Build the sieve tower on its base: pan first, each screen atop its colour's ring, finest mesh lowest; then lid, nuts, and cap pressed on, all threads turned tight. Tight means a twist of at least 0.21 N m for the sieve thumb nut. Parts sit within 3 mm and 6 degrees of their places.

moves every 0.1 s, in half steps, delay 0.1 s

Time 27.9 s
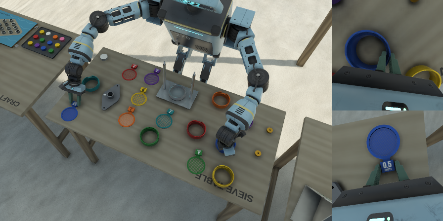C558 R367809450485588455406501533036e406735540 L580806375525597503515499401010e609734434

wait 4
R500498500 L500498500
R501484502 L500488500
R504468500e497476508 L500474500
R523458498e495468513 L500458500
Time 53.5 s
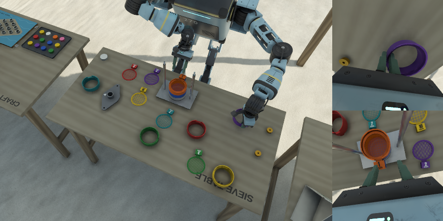C558 R516778490482591462410500543053e459700537 L602797410500600499508501600009e644730475

R422554560515506493500e423528544 L423442533502456499500e477466493
R424558559513506494500e429532546 L422450536502452499500e474472492
R429558557513504494500e434534548 L422454536501450502500e470476492
R436552552511502495500e443528548 L421456534501448502500e467476491
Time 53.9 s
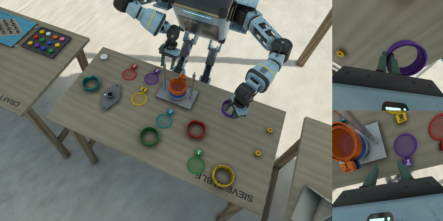C558 R499788504485595471412500547053e443705547 L587784417500600500476501597009e640723473

R448542544507502497500 L421462534500446500500e457478489
R463530530504502498500 L423466533502446499500e456480491
R477518517503502501500 L425466533501446502500e454482490
R490510507 L426468530501446502500e454476495
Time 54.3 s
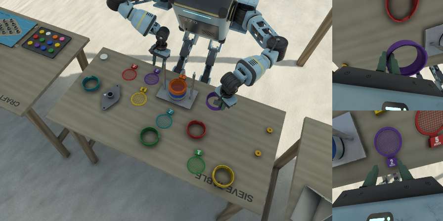C558 R488797513488596476412501548053e433710556 L570775425500600500440500580009e631718471

L426466530500444500500
L424466531500444500500
L425468533501446502500
L427468532501446502500
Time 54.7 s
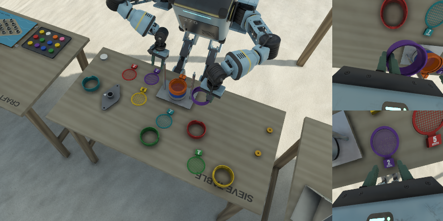C558 R487799514487597477413500548053e432711556 L553768432500600500413500549009e620713470

L428470535501444502500
L426472541500444500500e442474507
L428476544500446500500e445474510
L428482553501448502500e447482509
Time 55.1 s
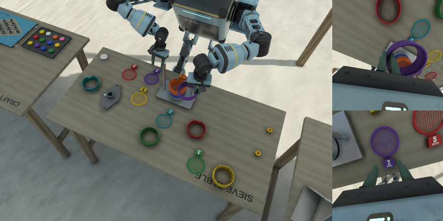C558 R487798514487597477413500549053e432711556 L537761440500600500400500509009e608708471

L436496562501448502500e456484509
L448510573500450500500e469486510
L466526579501452502500e485490505
L486546584501454502500
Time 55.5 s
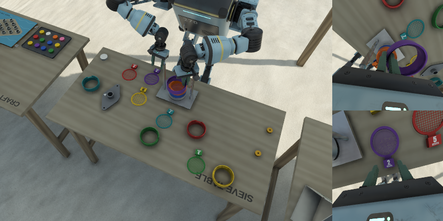C558 R487799514487597477413500549053e432711556 L523760453500600500405500470009e598705473

L507554576501458502500
L519556566503464501500
L522548552502474499500
L519536535500482500500
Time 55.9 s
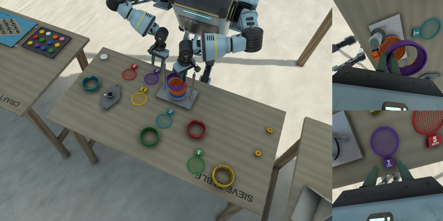C558 R487799514487597477413500549053e432711556 L523772470499600500419499442009e600705473

L512522521500490500500
hold
L501502502
hold
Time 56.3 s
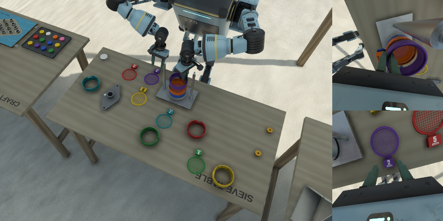C558 R487798514487597477413500549053e432711556 L526777475499600500424499435009e602706472

hold
R499514503501500497500 L499510498
R497530503 L497520499499502498500
R496538502 L498522501e489504501
